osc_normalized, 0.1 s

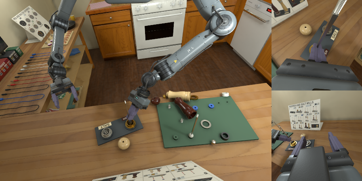R 580 -171 186, 70 69 -18, 70 -71 0, 78. L 526 114 74, 61 -36 -70, -51 -86 0, 4. Base. Camera 898 328 686, -64 -28 -71, -29 95 -11

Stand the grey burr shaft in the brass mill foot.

[0.000, 0.000, 0.000, 0.000, 0.000, 0.000, -0.66, -0.004, 0.004, -0.022, 0.000, 0.000, 0.000, 1.00, 0.000, 0.000, 0.000]
